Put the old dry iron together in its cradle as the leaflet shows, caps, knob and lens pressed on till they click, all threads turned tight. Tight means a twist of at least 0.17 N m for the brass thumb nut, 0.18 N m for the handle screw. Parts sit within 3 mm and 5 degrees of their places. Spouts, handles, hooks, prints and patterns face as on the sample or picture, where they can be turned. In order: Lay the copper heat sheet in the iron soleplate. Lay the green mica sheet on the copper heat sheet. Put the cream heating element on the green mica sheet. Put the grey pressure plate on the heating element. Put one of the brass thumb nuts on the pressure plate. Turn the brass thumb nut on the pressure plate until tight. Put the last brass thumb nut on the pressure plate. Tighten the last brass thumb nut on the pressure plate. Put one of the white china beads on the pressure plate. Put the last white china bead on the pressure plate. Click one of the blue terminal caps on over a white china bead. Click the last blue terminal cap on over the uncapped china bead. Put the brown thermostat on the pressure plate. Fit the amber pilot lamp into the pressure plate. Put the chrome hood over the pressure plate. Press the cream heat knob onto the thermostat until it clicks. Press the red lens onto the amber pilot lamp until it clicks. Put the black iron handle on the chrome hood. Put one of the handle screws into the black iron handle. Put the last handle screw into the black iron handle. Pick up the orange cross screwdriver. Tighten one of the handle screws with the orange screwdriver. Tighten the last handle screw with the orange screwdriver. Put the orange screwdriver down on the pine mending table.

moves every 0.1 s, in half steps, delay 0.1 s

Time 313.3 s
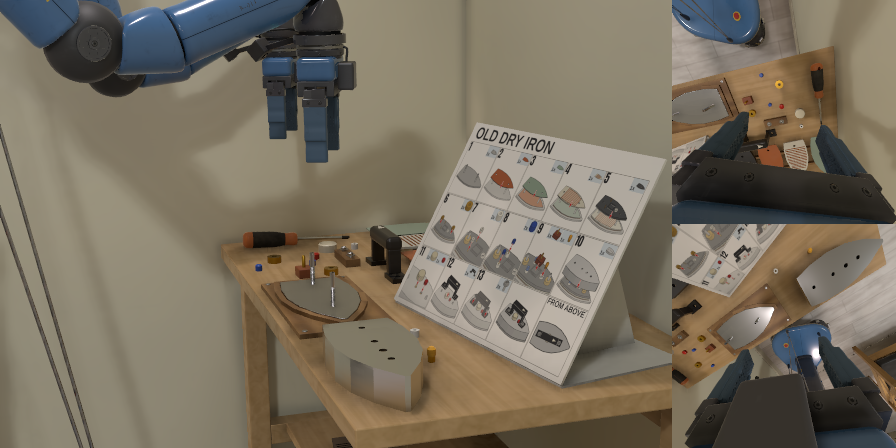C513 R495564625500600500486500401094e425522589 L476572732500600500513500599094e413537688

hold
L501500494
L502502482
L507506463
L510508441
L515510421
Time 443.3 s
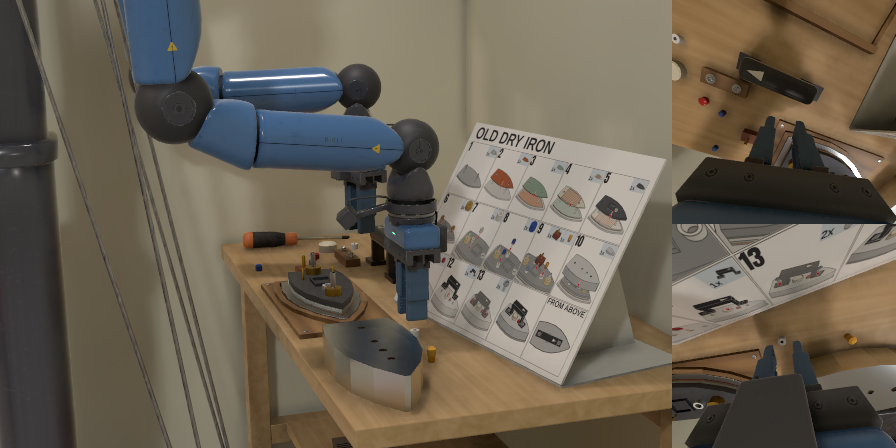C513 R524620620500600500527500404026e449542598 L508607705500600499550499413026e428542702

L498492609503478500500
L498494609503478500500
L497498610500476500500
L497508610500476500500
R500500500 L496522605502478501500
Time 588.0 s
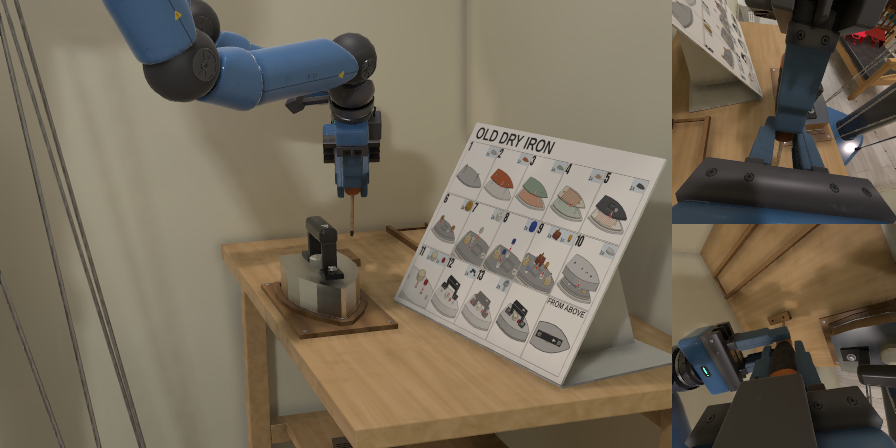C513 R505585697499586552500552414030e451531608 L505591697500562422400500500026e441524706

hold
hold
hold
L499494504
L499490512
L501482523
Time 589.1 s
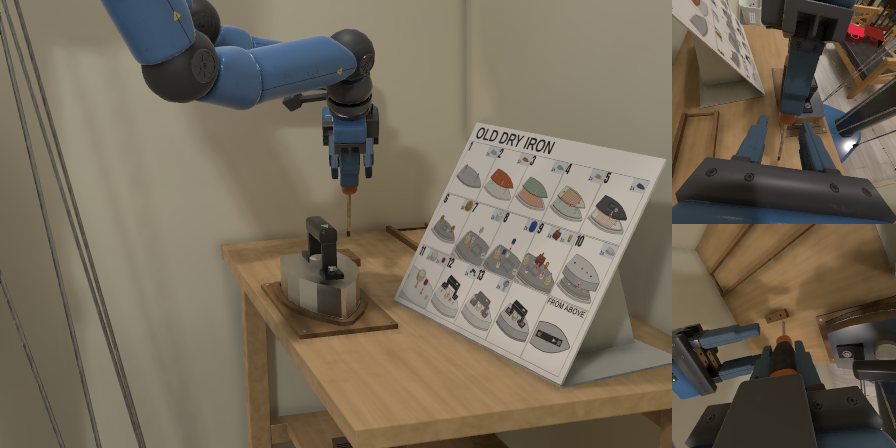C513 R503584695497587549503549413030e451531608 L505584706500563422400500500044e441523710

R474480471475474497500 L501494506
R474480471475472497500
R474478471475472497500
R474478471475474494500
R474480471476474492500
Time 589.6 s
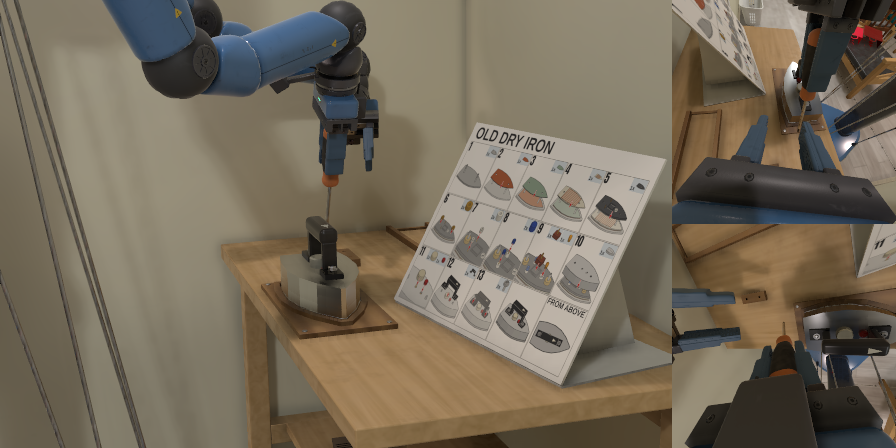C513 R496579687491596526527528408030e450530611 L505582708500562422400500500044e441522711

R474478471477474491500
R475478469477472488500
R477482471478474489500
R483490480486484495500
R488500489494488498500
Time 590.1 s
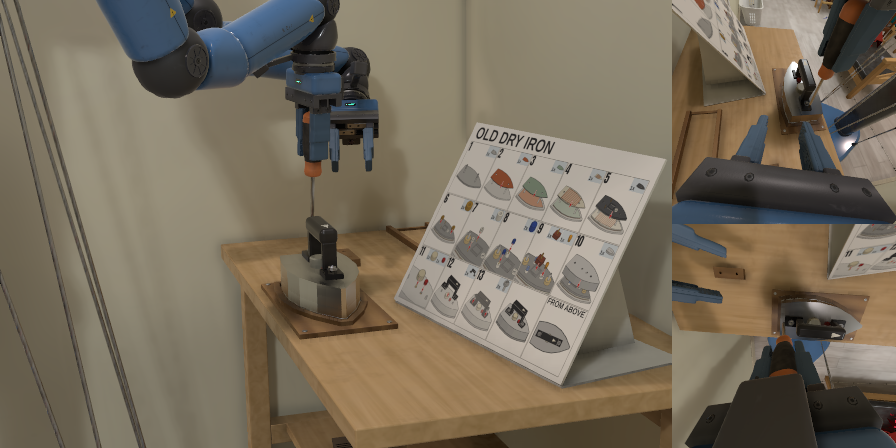C513 R489573679497600503551504414030e447530613 L505582708500562422400500500044e441522711

R494504495498468499500
R500502497500440500500
R501500498500418500500
R500498500500406500500
R500498500500400500500
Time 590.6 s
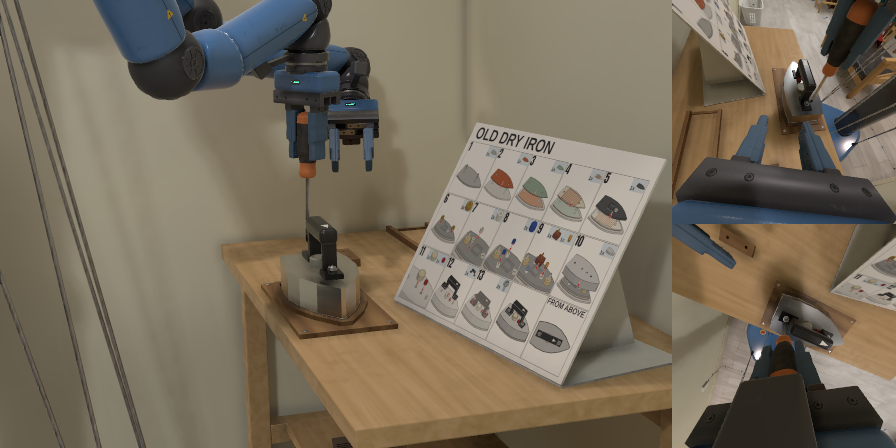C513 R487574678498600499583501444030e446530613 L505582708500562422400500500044e441522711

R500498500501398498500
R500498500501398498500
R500500500498398499500
R500500500498398499500
R500498500500398500500
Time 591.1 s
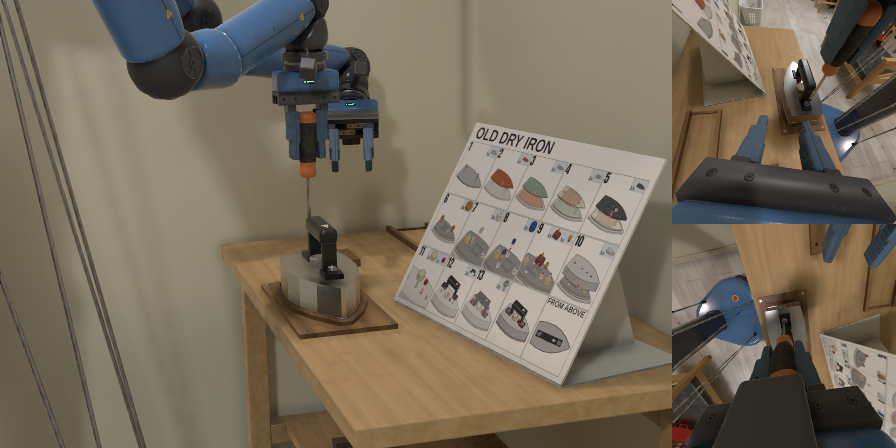C513 R488574678500600498593501536030e445530613 L505582708500562422400500500044e441522711

R500498500500398500500
R500498500500398500500
R500500500500398500500
R500500500500398500500
R500498500500398500500
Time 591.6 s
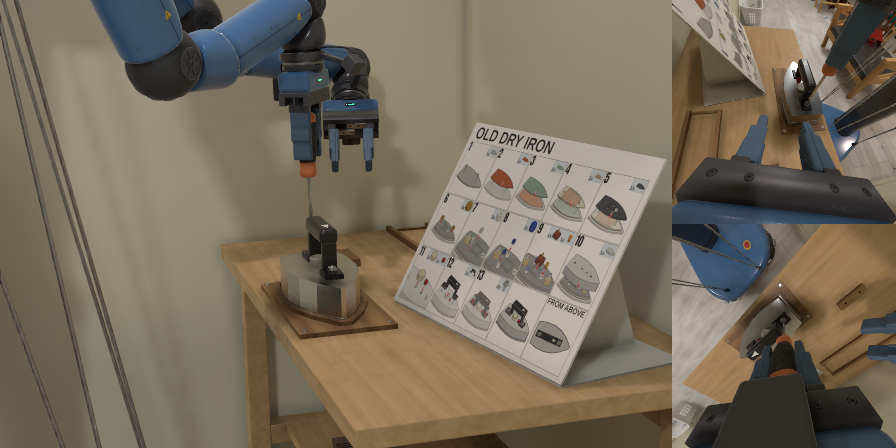C513 R488573678502600498522501598030e445531612 L505582708500562422400500500044e441522711

R500498500500400500500
R498500499500410500500
R498500499500428500500
R500498500500458500500
R500498500
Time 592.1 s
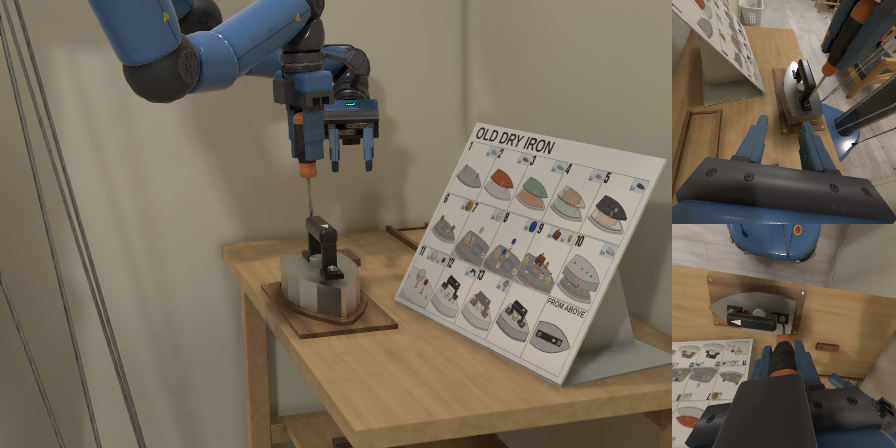C513 R488574678503600500437501578030e444531612 L505582708500562422400500500044e441522711

hold
R498500499500500500500
hold
R500498500
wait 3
R496504495
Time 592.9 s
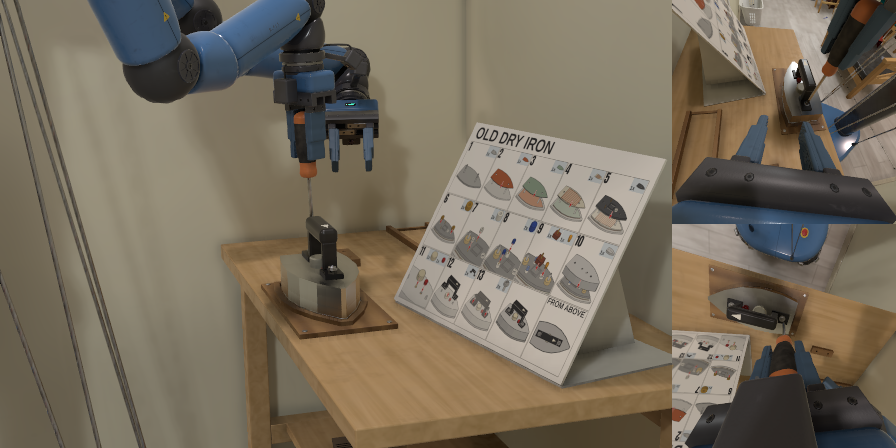C513 R488573678502600501435501576030e444531612 L505582708500562422400500500044e441522711

R496508492
R496508495
R498506499 L498498499
R498508499
R500508500
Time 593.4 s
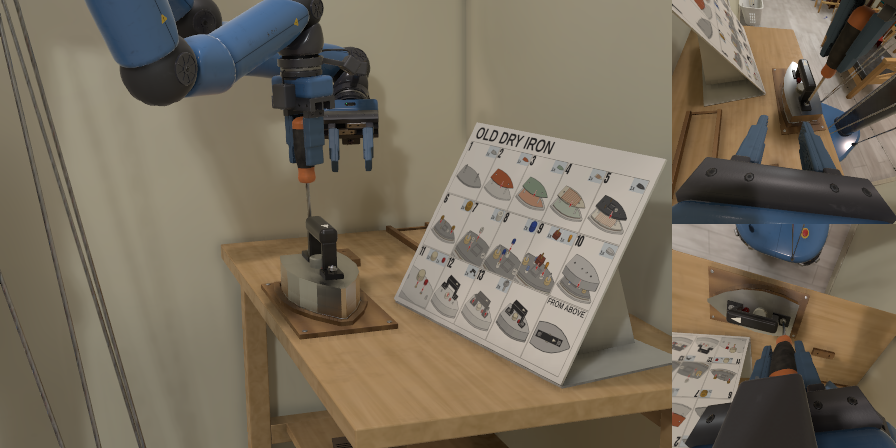C513 R487576677503600500435501576030e443532610 L505582708500562422400500500044e441522711

R500510500
R500512500502504501500
R500512500503530500500
R499514502503560500500
R500514500504584501500
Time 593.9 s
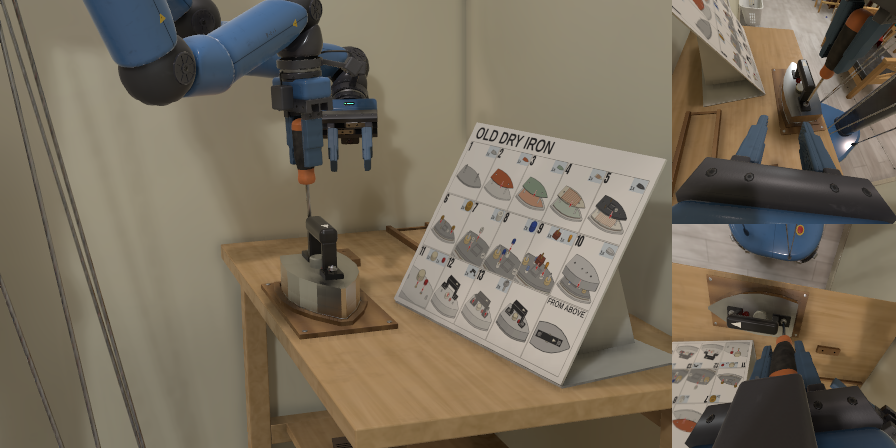C513 R487576677503600500448501585030e443532610 L504582707500563422400500500044e441522711

R502514501504600501500
R502514501504604501500
R500514500504604501500
R500514500504606501500
R500514500504606501500
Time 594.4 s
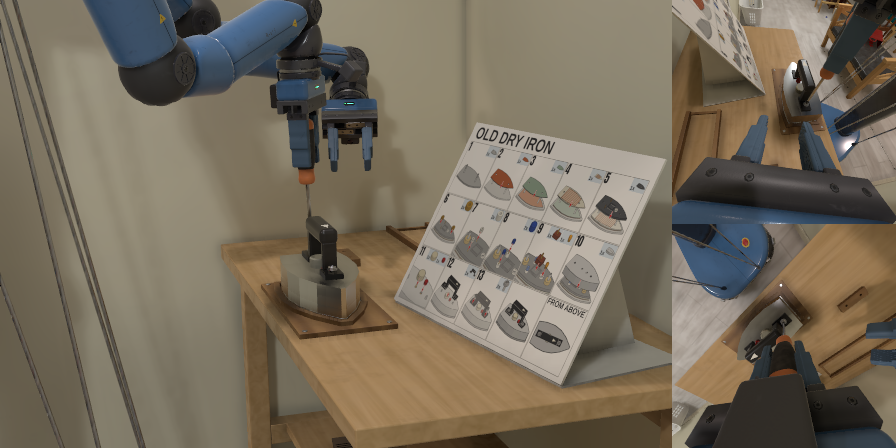C513 R487576677503600500538498593030e443532610 L504582707500563422400500500044e441522711

R500514500504606501500
R500514500504606501500
R500514500504604501500
R500514500504604501500
R500514500504606501500
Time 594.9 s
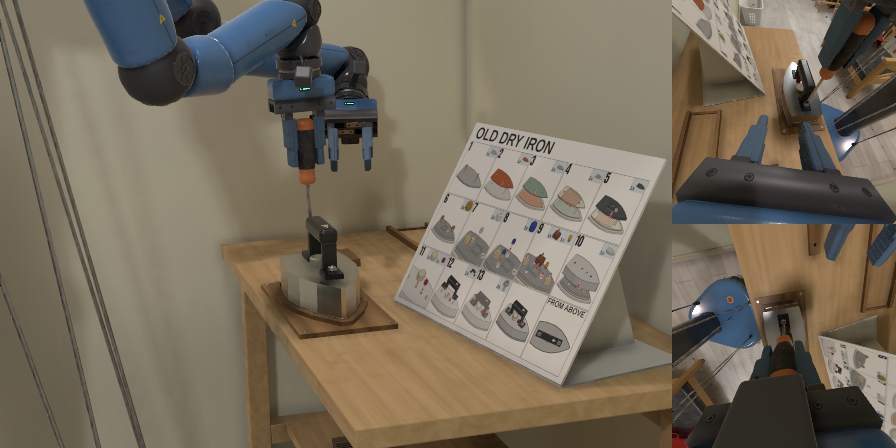C513 R487576677504600500598496519030e443532610 L504582707500563422400500500044e441522711

R501514498504606501500
R501514498504606501500
R500514500504606501500
R500514500504604501500
R500514500504604501500
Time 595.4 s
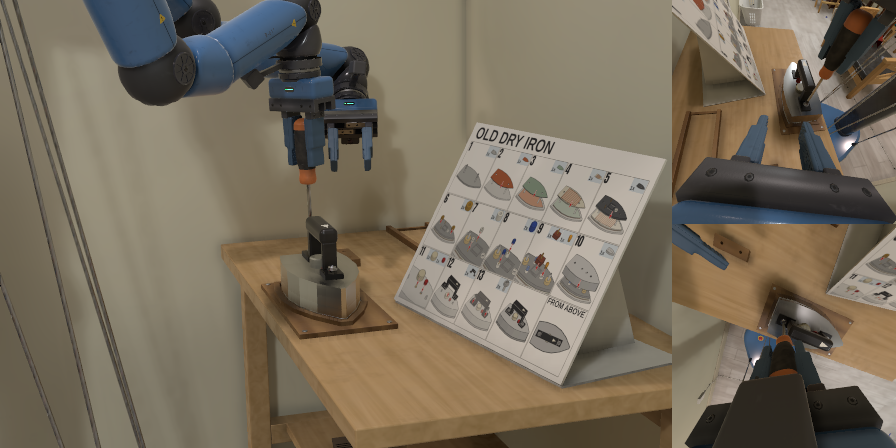C513 R487576677504600500569497427030e443532611 L504582707500563422400500500044e441522711

R501514498504606501500
R500512500504606501500
R500512500504606501500
R500512500504604501500
R500512500504604501500
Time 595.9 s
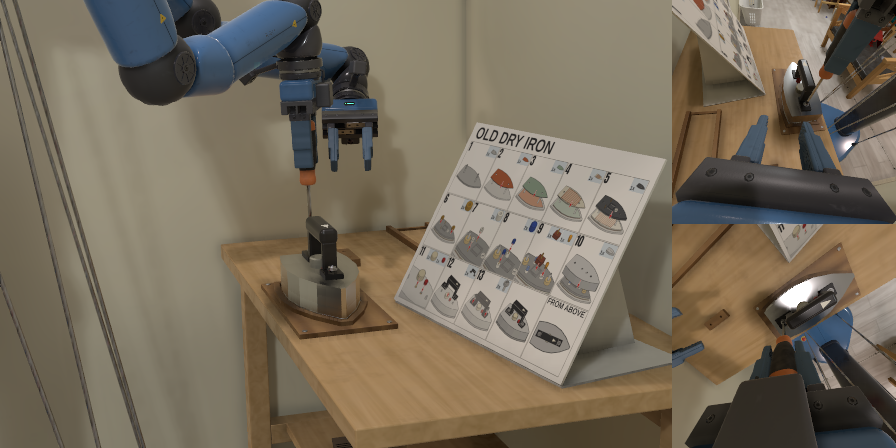C513 R487576677504600499476500403030e443532611 L504582708500563422400500500044e441522711

R500512500504604501500
R500512500504606501500
R500512500504606501500
R500512500504604501500
R500512500504602501500
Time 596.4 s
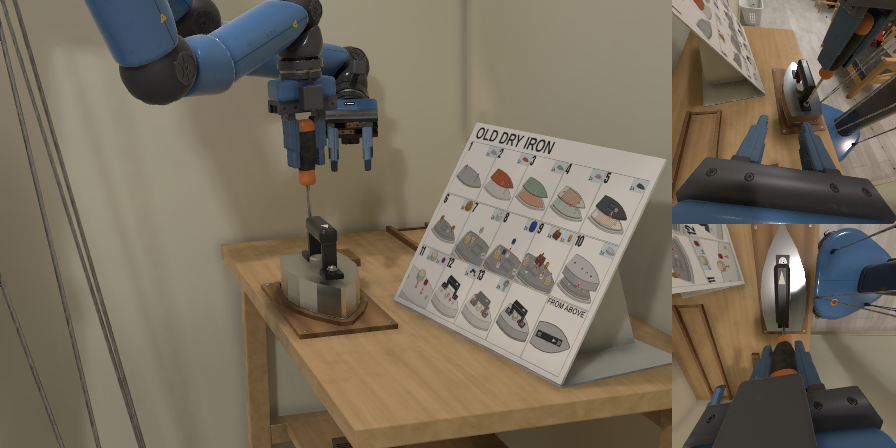C513 R487576677503600499406503467030e443532611 L504582708500563422400500500044e441522711

R500512500504592501500
R500512500504576501500
R500512500504544501500
R500512500502514501500
hold
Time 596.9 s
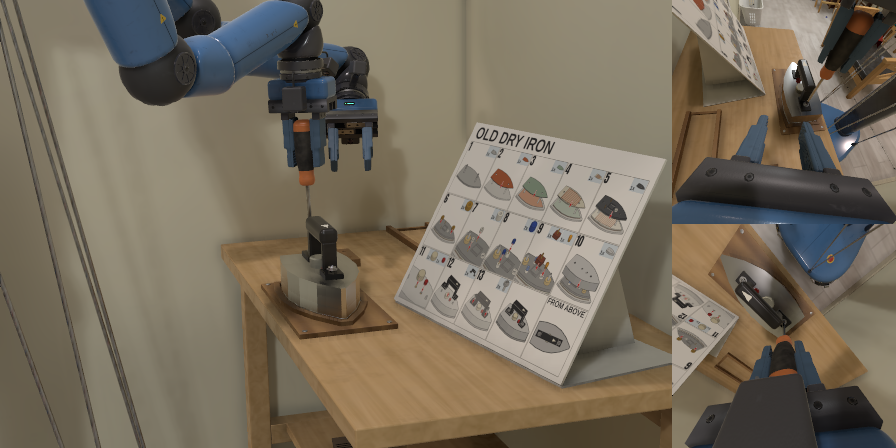C513 R487576677503600500405503530030e443532610 L504582707500563422400500500044e441522711

hold
R500500500502496501500
R500492500502486501500
R500490500500462500500
R500492500498440499500
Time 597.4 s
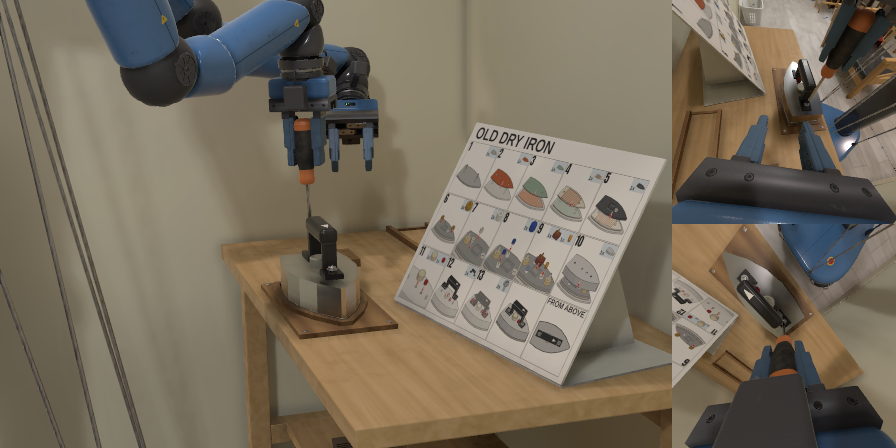C513 R487575677502600501401502517030e443532610 L505582708500562422400500500044e441522711

R498496499497422500500
R497498500497408500500
R500500500498404499500
R500500500498404499500
R500498500496402499500
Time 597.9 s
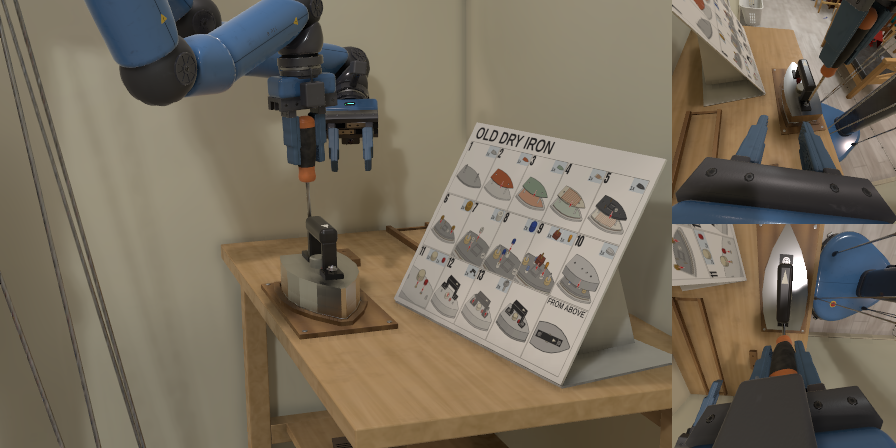C513 R487575677503600500417503444030e443532610 L504582708500562422400500500044e441522711

R500498500496402499500
R500500500497402500500
R498500499497404500500
R498500499498404499500
R500498500498402499500
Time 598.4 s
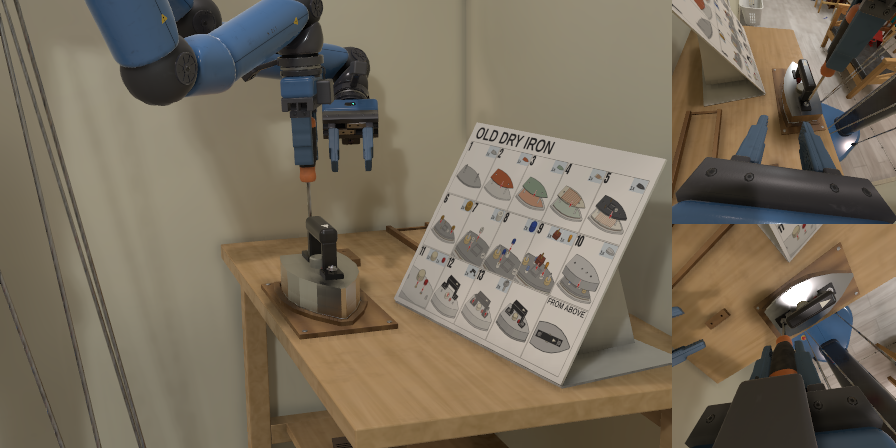C513 R487575677503600500495500400030e443532611 L505582708500562422400500500044e441522711

R500498500497402500500
R500498500496402499500
R500500500497402498500
R500500500498404499500
R498500499497416500500
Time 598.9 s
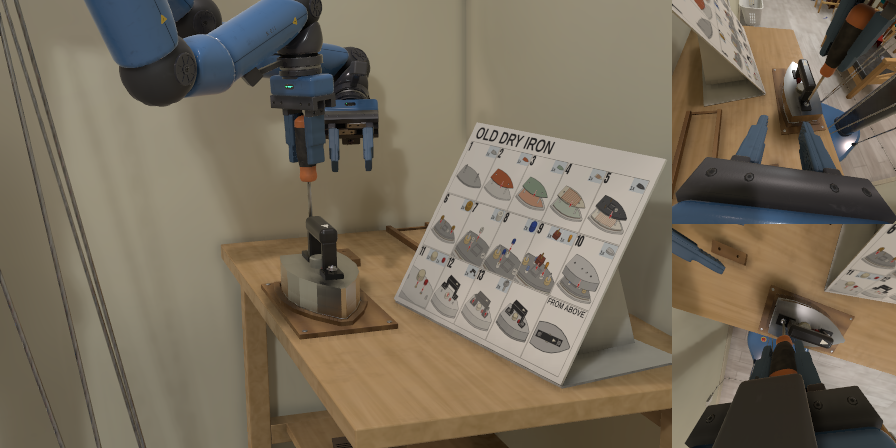C513 R487575677504600501577498437030e443532610 L505582708500562422400500500044e441522711

R498500499497432500500
R500502500498460499500
R500506500
R500510500500504500500
R498512499502514501500
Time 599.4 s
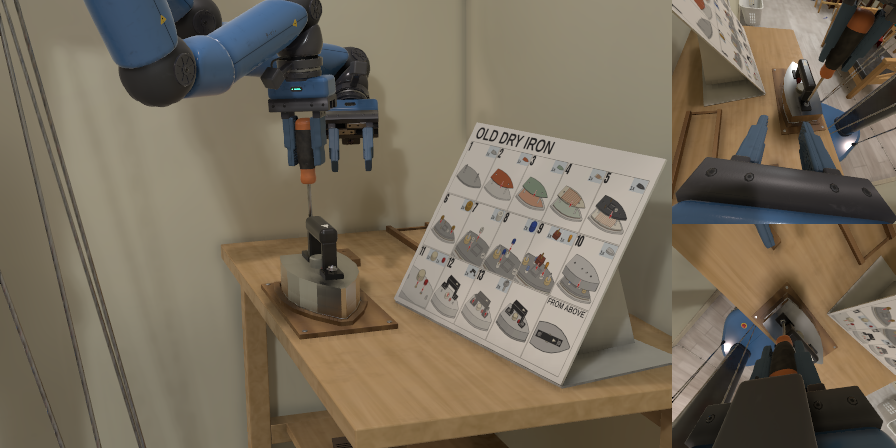C513 R487576677503600501596497473030e443532610 L505582708500562422400500500044e441522711

R500510500503536500500
R500510500503560500500
R500510500502580501500
R500510500503594502500
R500510500504598501500
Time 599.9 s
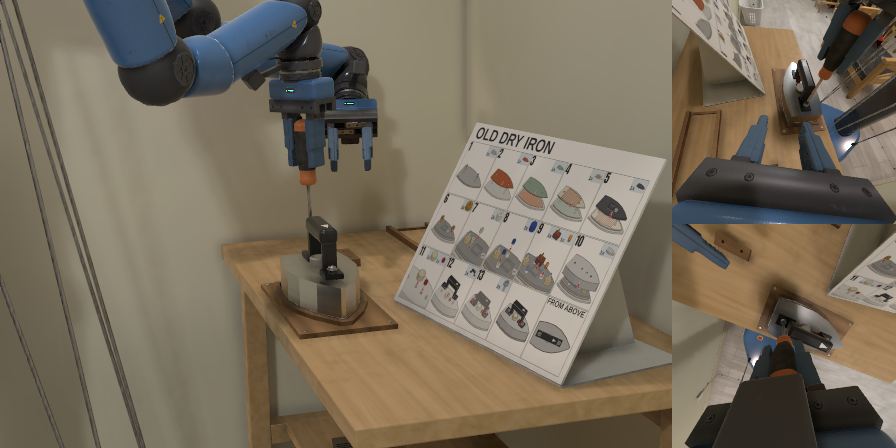C513 R487576677504600500571498429030e443532610 L504582707500563422400500500044e441522711

R498510499504598501500
R498510499504600501500
R500510500504600501500
R500510500503600502500
R500510500503600502500
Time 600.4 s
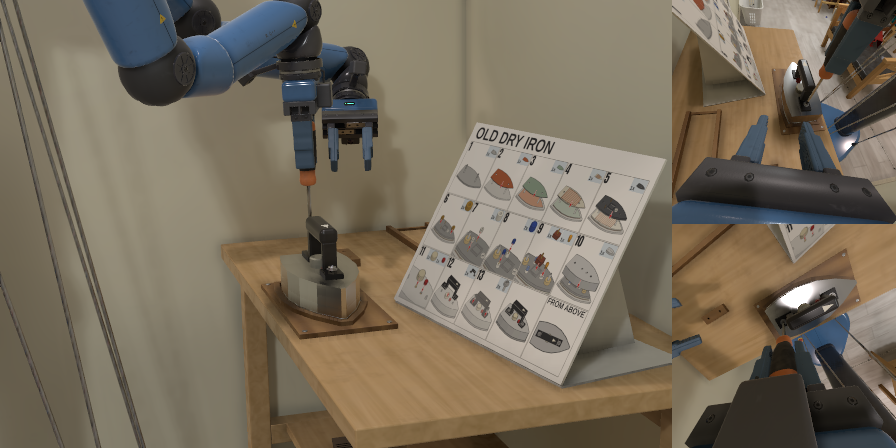C513 R487576677503600500476501403030e443532611 L504582707500563422400500500044e441522711

R500510500504600501500
R498510499504598501500
R500510500504598501500
R500510500504600501500
R500510500504600501500
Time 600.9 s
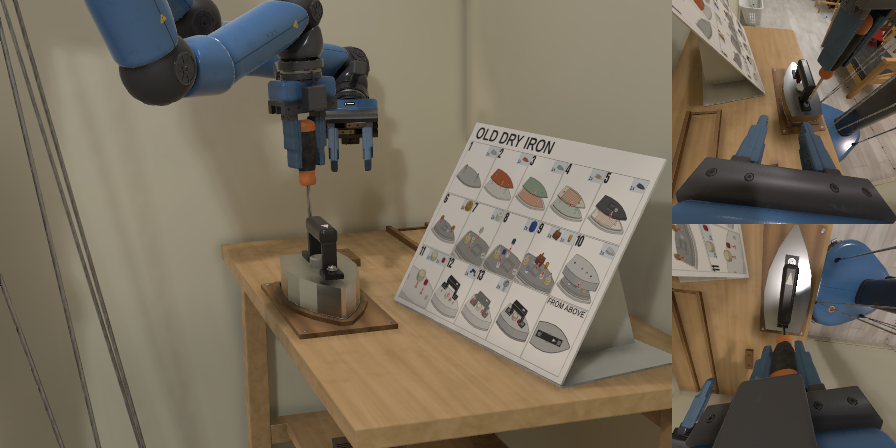C513 R487576677503600500412502453030e443532611 L504582707500563422400500500044e441522711

R500510500504596501500
R500510500504586501500
R500510500503572500500
R500510500502542501500
R500510500502516501500
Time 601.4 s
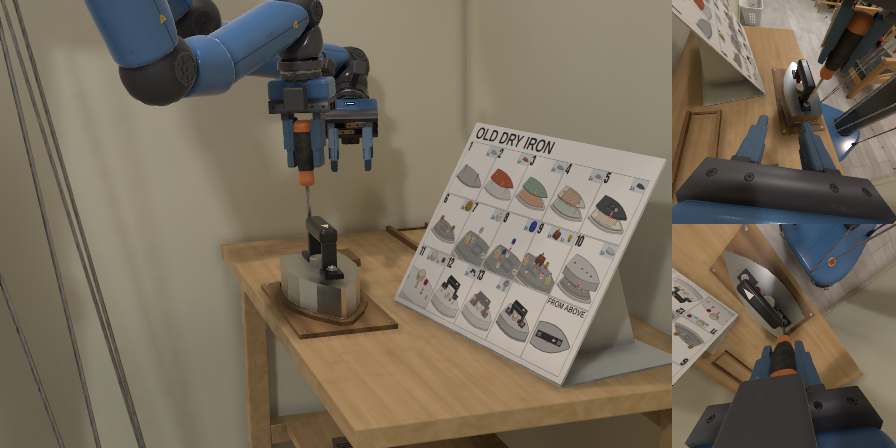C513 R487576677503600500404503528030e443532610 L504582708500563422400500500044e441522711

hold
hold
R500500500500494500500
R500492500500484500500
R500490500500460500500
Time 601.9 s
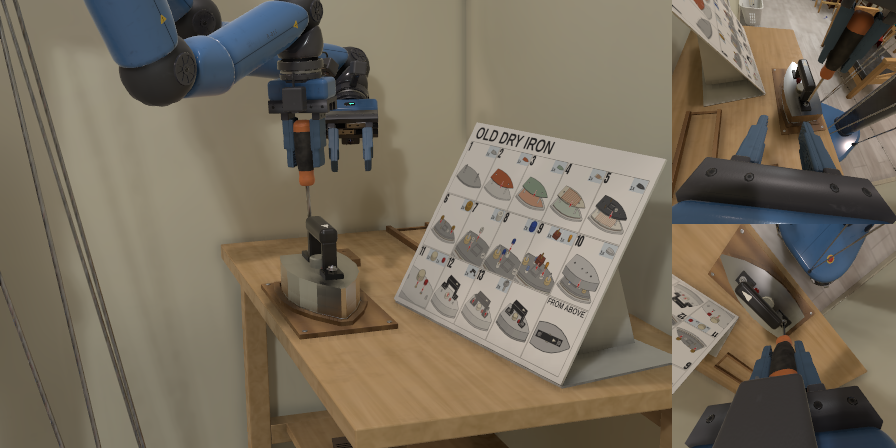C513 R487576677503600500403502526030e443532610 L505582708500562422400500500044e441522711

R500494500498436499500
R498498499497414500500
R498498499497398500500
R500498500497392500500
R500498500497394498500
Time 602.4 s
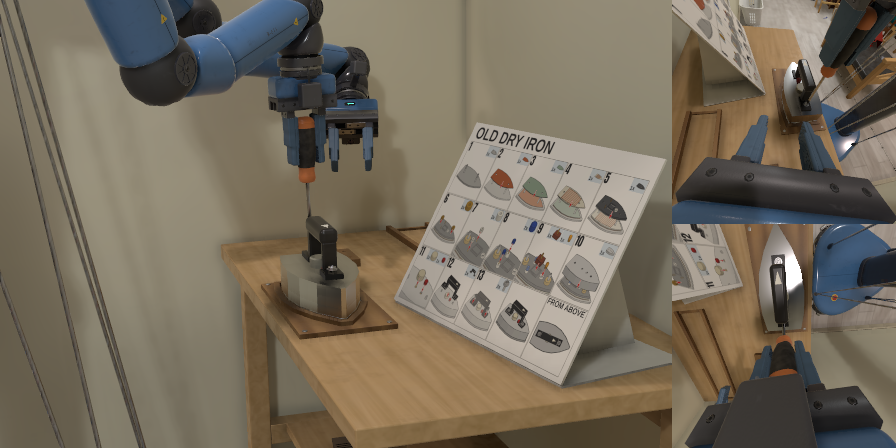C513 R487575677503600500411502454030e443532610 L505582708500562422400500500044e441522711

R500498500497394498500
R500500500497392500500
R500500500497392500500
R500500500496392499500
R498498499497392498500
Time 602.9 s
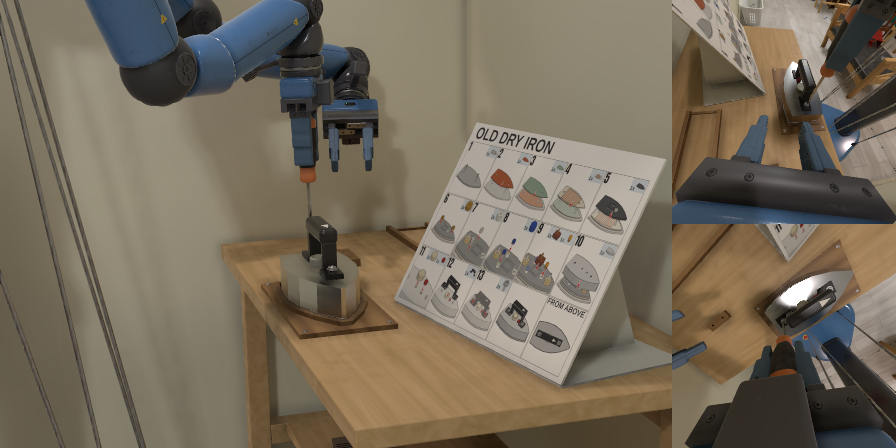C513 R487575677503600500493501400030e443532610 L505582708500562422400500500044e441522711

R500498500498392499500
R500500500496392499500
R500500500496392499500
R500498500497392500500
R498498499497392500500
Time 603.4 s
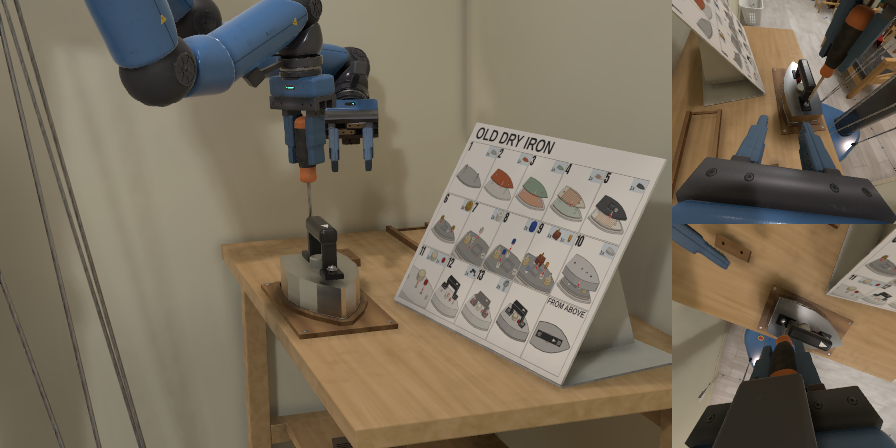C513 R487575677503600501582498443030e443532610 L505582708500562422400500500044e441522711

R498500499497392498500
R500500500497392498500
R500498500497392498500
R500498500497392500500
R498500499497392500500
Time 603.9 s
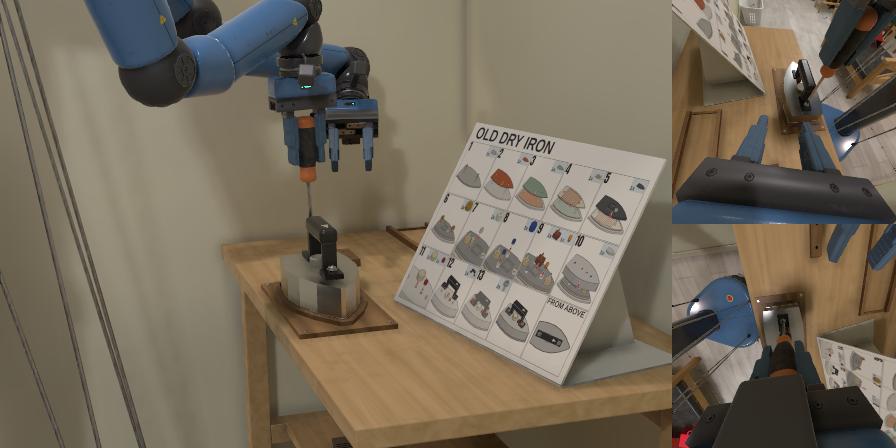C513 R487575677503600501591496542030e443532610 L505582708500562422400500500044e441522711

R500500500497396498500
R500500500497406498500
R498498499498422499500
R498502499500456500500
R500506500
